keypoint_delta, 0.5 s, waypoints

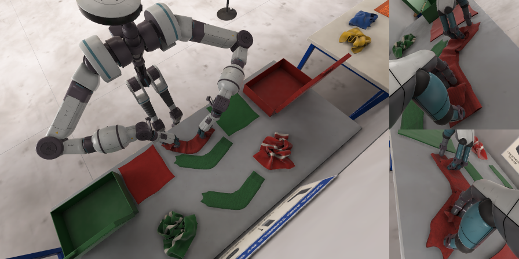R -242 1143 440, -1 100 0, 99 1 -11, 50, tips 21 21 153, 30 93 154, 6 90 154. L -3 1144 525, 1 100 0, 67 -1 74, 55, tips 21 -19 153, 30 -96 153, 6 -93 154. Base. Camera 1988, -6 90 42, 100 7 0

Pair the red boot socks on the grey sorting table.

R481502502494499501506499500t500499500i500503500m500506500 L513502514503499504497499497t500500500i501501500m501497501 B500500500
